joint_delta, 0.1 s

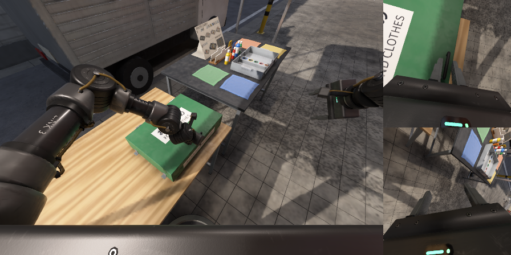R joints 124 75 -114 127 -70 -17 46, 509 -451 1179, 60 -3 -80, 80 7 60, 79. L joints 87 5 -124 99 -30 -38 -46, 545 -35 932, 49 -37 -79, -60 -80 0, 22. Torso joints 852. Base. Head 0 52. Camera 125 0 1541, 61 0 -79, 0 -100 0

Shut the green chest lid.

R500499500501499500501500 L500502502502499497504500 B500500500
